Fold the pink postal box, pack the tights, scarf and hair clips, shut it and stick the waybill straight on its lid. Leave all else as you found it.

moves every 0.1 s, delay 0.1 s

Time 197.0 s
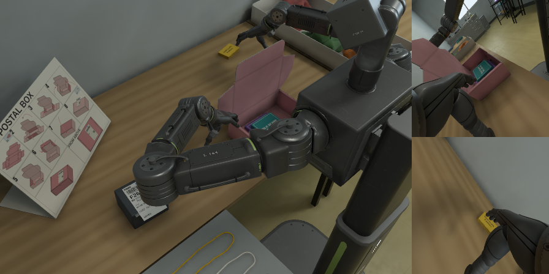C548 R547746595504600497414505551080t513470591i517609591m503609592r490610589l474604571e626696545 L510738466502600502423503436080t512525595i517396597m503396596r489396593l476400576e477681379

R476493505 L434489467
L434489467
L438489469
L455492477
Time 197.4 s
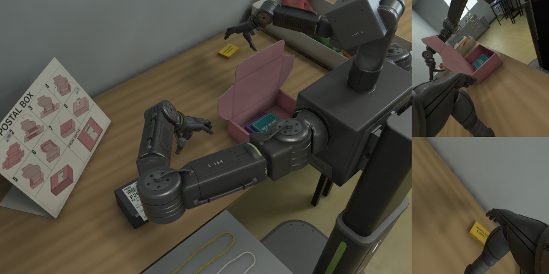C548 R538744597500600500420500560080t513470591i517609591m503609592r490610589l474604571e621696545 L489734456503600502423504436080t512525595i517396597m503396596r489396593l476400576e481679370

L474496487
hold
hold
hold
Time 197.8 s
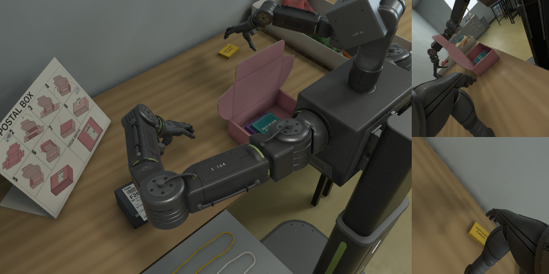C548 R538744598500600500420500560080t513470591i517609591m503609592r490610589l474604571e621696545 L480733451503600502423503436080t512525595i517396597m503396596r489396593l476400576e481678368

L501499499
hold
hold
R502499499
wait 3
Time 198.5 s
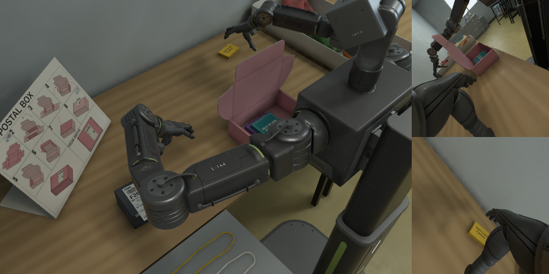C548 R539744597500600500420500560080t513470591i517609591m503609592r490610589l474604571e622696545 L480733451502600502423503436080t512525595i517396597m503396596r489396593l476400576e481678368

hold
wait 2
B507498501
B519493502
B531488503
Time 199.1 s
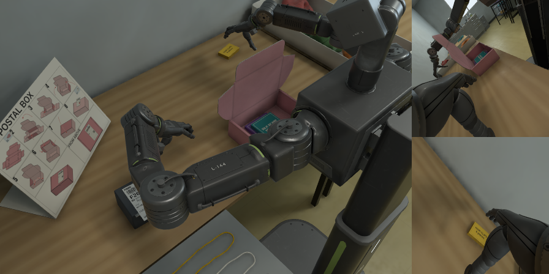C548 R537743599500600501420499560080t513470591i517609591m503609592r490610589l474604571e620696548 L479733453502600502423503436080t512525595i517396597m503396596r489396593l476400576e480678371

B538486504
B539486504
B532489503
B520493502
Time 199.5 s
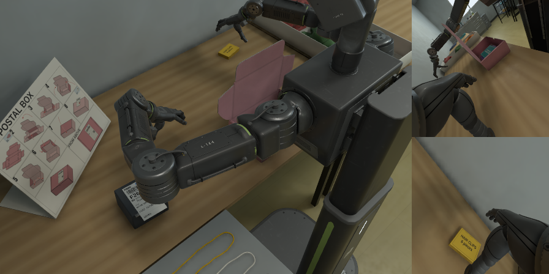C548 R529745617500600499419500559080t513470591i517609591m503609592r490610589l474604571e613696564 L472734470503600501424503435080t512525595i517396597m503396596r489396593l476400576e475678385

hold
hold
hold
hold
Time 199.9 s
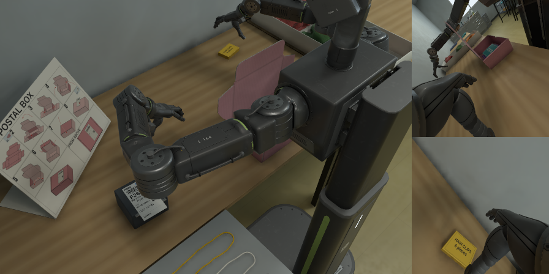C548 R529743616500600500419500559080t513470591i517609591m503609592r490610589l474604571e612696566 L472733469502600502424503435080t512525595i517396597m503396596r489396593l476400576e474678386

hold
hold
hold
hold
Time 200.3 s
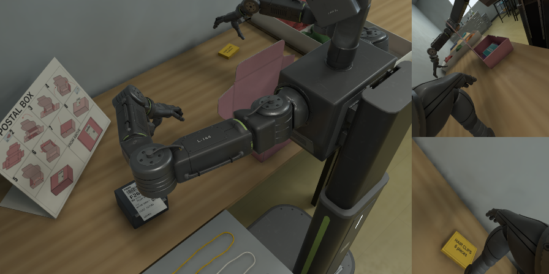C548 R528744617500600500419500559080t513470591i517609591m503609592r490610589l474604571e612696566 L472733470502600502424503435080t512525595i517396597m503396596r489396593l476400576e474678387

hold
hold
hold
hold
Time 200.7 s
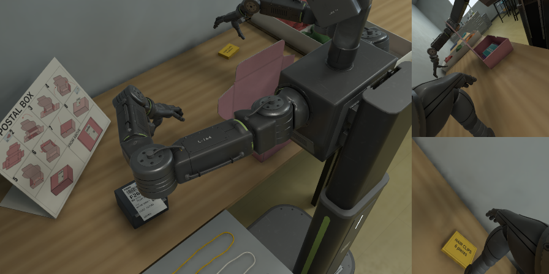C548 R528744617500600500419500559080t513470591i517609591m503609592r490610589l474604571e612696566 L472733470502600502424503435080t512525595i517396597m503396596r489396593l476400576e474678387

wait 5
R501502500t500500499i500498501
R503518501500501500500t500505504i500491506m500495505r500494505l502496505
R504537502t500510508i500486510m500489509r500488509l502491509
R504548502500502500500t500511508i500488509m500488509r500488509l502490510
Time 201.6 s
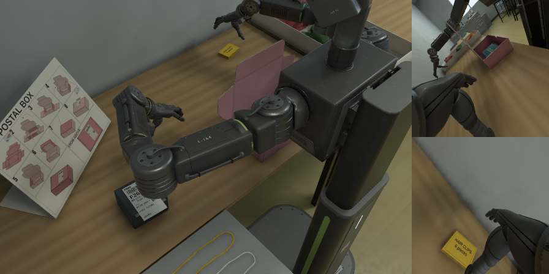C548 R528747617500600500419500559080t513472593i517604595m503607595r490607591l475602573e611698565 L472733470502600502424503435080t512525595i517396597m503396596r489396593l476400576e474678387

R503548502t500508505i500488507m500487508r500488508l501490509
R502539501t500505502i500486505m500487505r500487506l500490508
R502530500t500504502i500492503m500487503r500487504l500491506
R502517499t500505502m500496501r500495501
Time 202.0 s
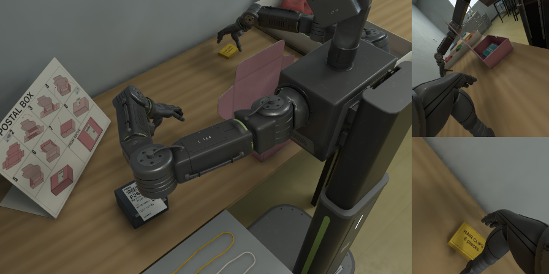C548 R529762618500600500420500560080t513482599i517587604m503590604r490590602l476589585e608704562 L472733470502600502424503435080t512525595i517396597m503396596r489396593l476400576e474678387

R502509499t500507504i500497501m500497501r500496500l500497502
Rt500507503m500497500
R501500499i500498500m500499500
Rt500508502i500494501m500496500r500499500
